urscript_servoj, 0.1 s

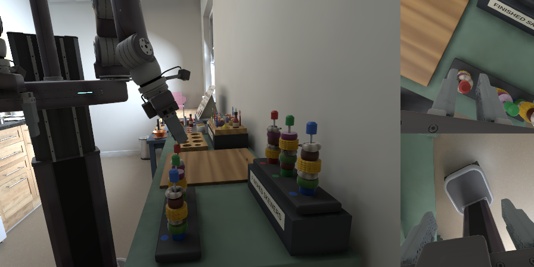R joints -17 8 32 124 0 16 32, 310 -114 230, 0 0 -100, -26 -97 0, 94. L joints -6 36 19 107 -59 27 -43, 439 238 186, 9 39 -92, 97 -25 -1, 28. Torso joints 885. Base. Camera 921 -23 317, -81 55 -23, 57 82 -4
servoj([-0.2908, 0.1364, 0.5639, 2.1608, 0.0008, 0.2795, 0.5509]) # right
rq_move(0) # right
servoj([-0.1050, 0.6356, 0.3259, 1.8708, -1.0384, 0.4762, -0.7498]) # left
rq_move(179) # left
set_torso([0.885])
set_base([0.000, 0.000, 0.0000])

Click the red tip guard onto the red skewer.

servoj([-0.2914, 0.1356, 0.5641, 2.1618, 0.0001, 0.2789, 0.5522]) # right
servoj([-0.1033, 0.6364, 0.3244, 1.8707, -1.0358, 0.4762, -0.7544]) # left
rq_move(255) # left
set_base([0.000, 0.000, -0.0003])
